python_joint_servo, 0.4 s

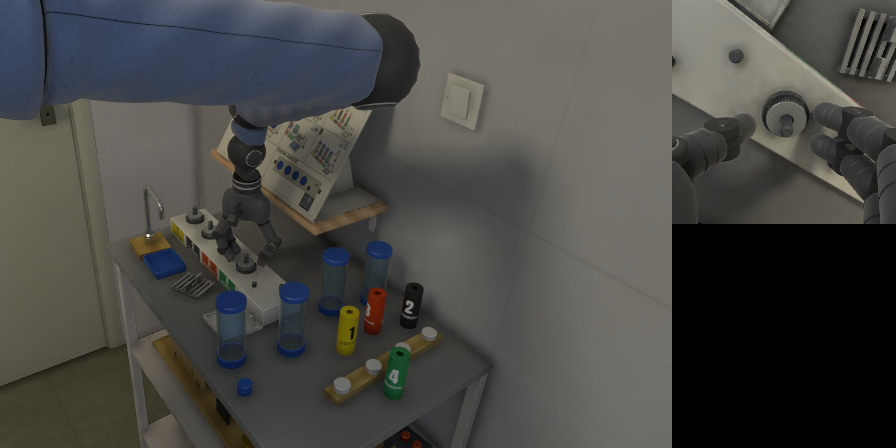R joints 81 31 -111 85 -61 -8 51, 820 -174 85, 7 3 -100, -6 100 2, 48, tips 0 -36 176, 15 34 178, -15 35 178. Torso joints 917. Base. Camera -124 -708 814, 81 28 -51, 37 -92 8
arm.servo_j([1.421, 0.535, -1.935, 1.492, -1.057, -0.142, 0.895])
arm.gripper.move(0.048)
arm.move_thumb(0.000, -0.036, 0.176)
arm.move_index(0.015, 0.034, 0.178)
arm.move_middle(-0.015, 0.035, 0.178)
torso.move(0.917)
base.move(0.000, 0.000, 0.000)

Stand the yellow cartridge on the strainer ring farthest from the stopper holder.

arm.servo_j([1.473, 0.612, -1.917, 1.592, -1.115, -0.136, 0.975])
arm.gripper.move(0.050)
arm.move_thumb(0.000, -0.037, 0.176)
arm.move_index(0.015, 0.035, 0.178)
torso.move(0.918)
